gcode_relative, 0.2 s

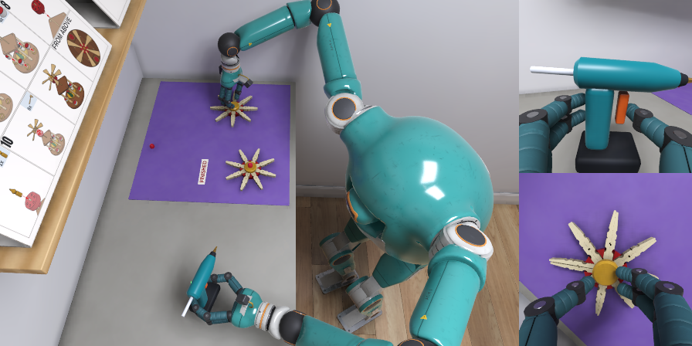R 290 -591 51, 1 -1 -100, 85 52 0, 26, tips 0 -22 146, 12 21 147, -12 22 147. L 630 28 115, 67 -74 -8, -74 -67 -1, 46, tips 0 33 146, 12 -30 147, -12 -31 146. Base. Camera 633 372 1067, -24 -52 -82, -90 43 -1

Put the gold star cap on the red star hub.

T1 G91 G1 X0.0 Y0.0 Z0.0 A0.0 B0.0 C0.0 S16.6
T1 M100 (thumb) 0.0 3.5 0.0
T1 M100 (index) 0.0 -3.2 0.0
T1 M100 (middle) 0.0 -2.7 0.0
T2 G91 G1 X0.0 Y0.0 Z0.0 A0.0 B0.0 C0.0 S30.7
